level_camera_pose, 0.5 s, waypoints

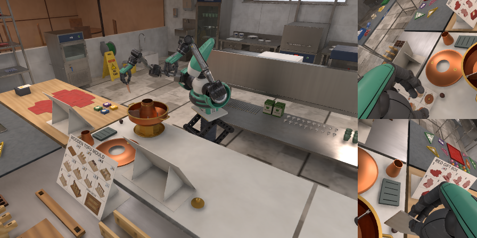R -388 604 1659, 3 100 2, -88 3 -47, 0, tips 15 40 123, 24 52 125, 5 53 125, -10 43 56, -22 42 51. L -48 453 1392, 0 100 0, 95 0 31, 24, tips 15 -27 125, 24 -66 125, 6 -66 125, -10 -40 66, -22 -39 60. Base. Camera 981, 0 48 88, 100 0 0
R403651665503600502412503453000t500500500i500500500m500500500r500500500l500500500 L488613598500600500595500531024t500500500i500500500m500500500r500500500l500500500 B500500500

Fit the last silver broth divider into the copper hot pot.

Rt503517493i497490496m500493496 L488613598500600501595500531024 B474607409
